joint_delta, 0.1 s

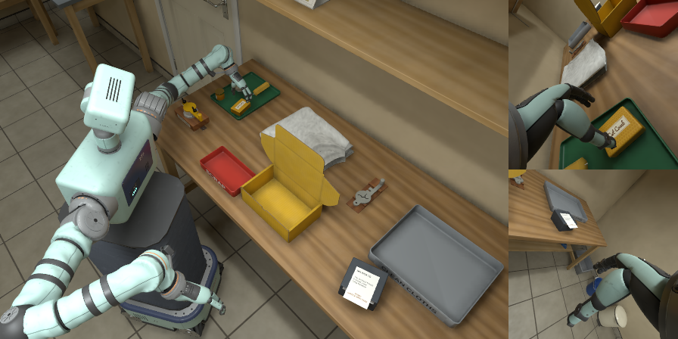R joints 49 104 -23 125 -118 81 -156, 445 -339 285, -1 0 -100, 100 0 -1, 81, tips 13 -10 103, 18 89 104, 3 90 105. L joints -17 51 57 85 123 -112 -23, 241 643 89, 0 0 -100, -92 40 0, 70, tips 13 2 105, 18 -81 105, 4 -80 105. Torso joints 227. Base. Camera 702 -630 1269, -19 59 -78, 96 26 -4

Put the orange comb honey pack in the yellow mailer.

L506471499490467515473499t500500500i500501500m500500500 B500500500
